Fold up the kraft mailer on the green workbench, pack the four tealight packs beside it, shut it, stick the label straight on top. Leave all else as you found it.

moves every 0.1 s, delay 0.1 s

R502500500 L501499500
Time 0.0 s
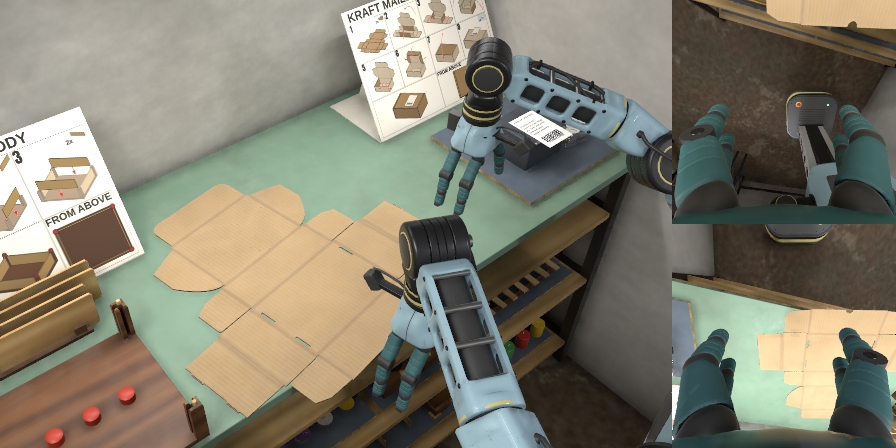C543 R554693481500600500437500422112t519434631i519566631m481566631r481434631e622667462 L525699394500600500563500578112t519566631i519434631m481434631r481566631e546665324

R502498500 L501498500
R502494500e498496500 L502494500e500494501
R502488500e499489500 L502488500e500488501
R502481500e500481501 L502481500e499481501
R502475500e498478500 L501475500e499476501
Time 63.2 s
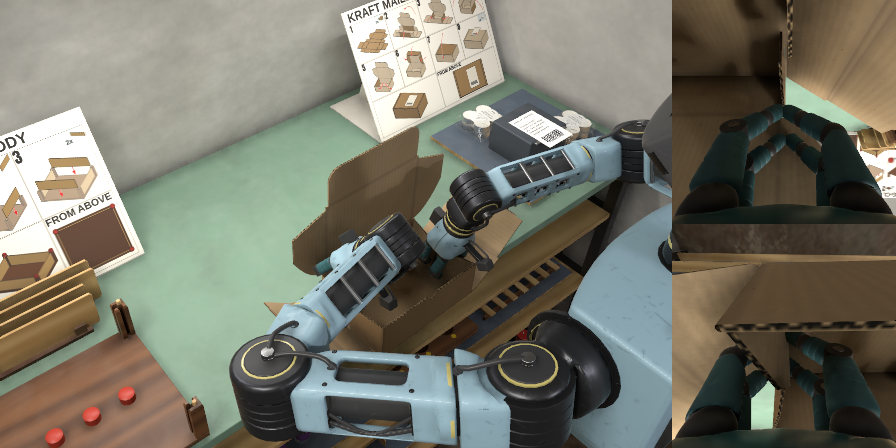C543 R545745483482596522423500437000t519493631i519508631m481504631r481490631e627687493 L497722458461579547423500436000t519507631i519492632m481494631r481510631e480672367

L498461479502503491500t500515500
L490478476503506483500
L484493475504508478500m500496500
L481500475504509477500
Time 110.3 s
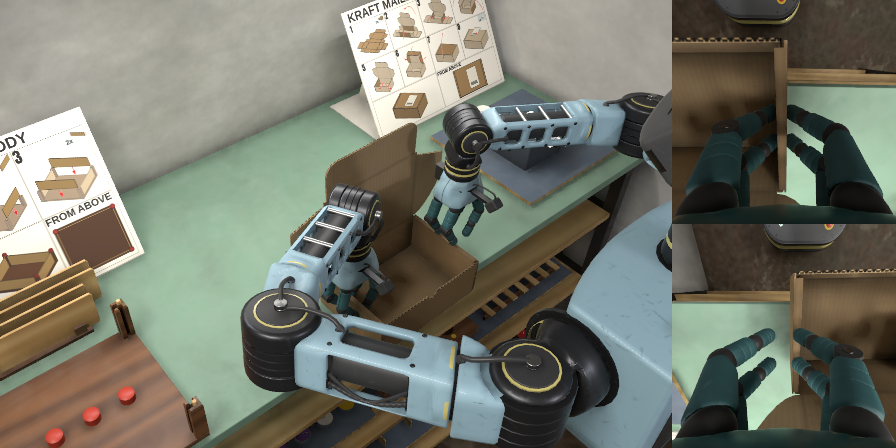C543 R551727488500600500422500437018t519483631i519517631m481516631r481483631e627675496 L504735450500600500422500437003t519507631i519488631m481489631r481508630e482666378

R501508499
R502511500
R503513501m500504502 Lt500474485r500460462
R503515501
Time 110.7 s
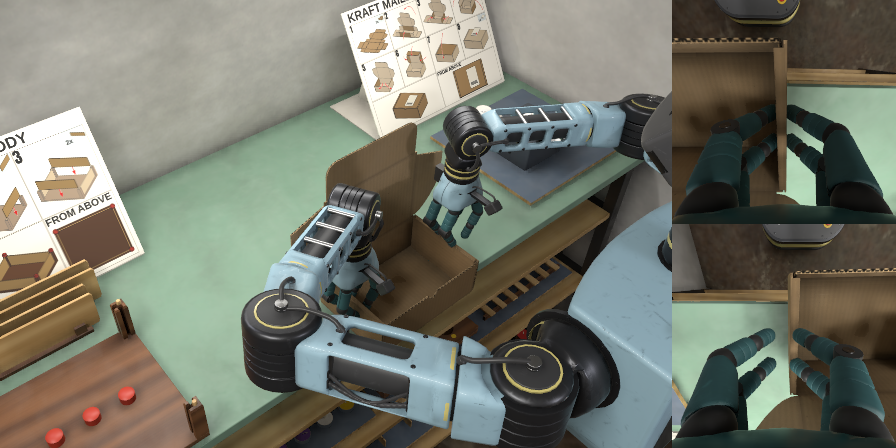C543 R551728487499600500422499437017t519483631i519517631m481514629r481483631e627676496 L504735450500600500422500437003t519507631i519488631m481489631r481508630e482666378

R504517502m500505503
Rm500506504
R504516502m500507505
Rm500507505
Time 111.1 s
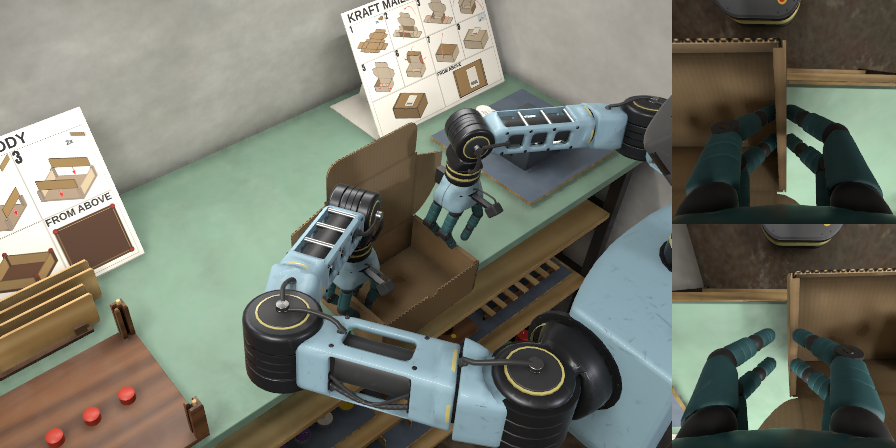C543 R551728487498600500422498437017t519483631i519517630m481515628r481483631e628677496 L504735449500600500422500437002t519507631i519488631m481489631r481507630e482666378

Ri500501501m500507506
R504514502500500497500m500508506
Rm500509507
R504513502
R503504502i500501502m500510507
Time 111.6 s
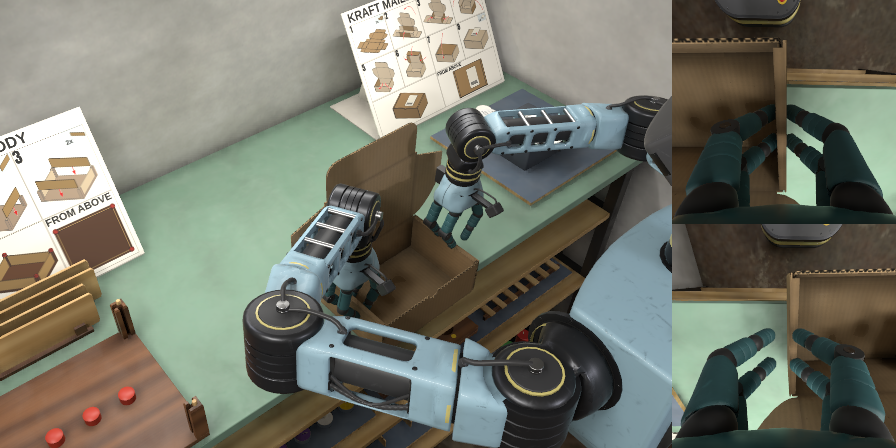C543 R551728487497600500423498437017t519483631i519517630m481514629r481483631e628677496 L504735449500600500422500437002t519507631i519488631m481489631r481507630e482666378

R502496501m500511506
R497494496
R492497492m500509503
R492505491i500499499m500503500
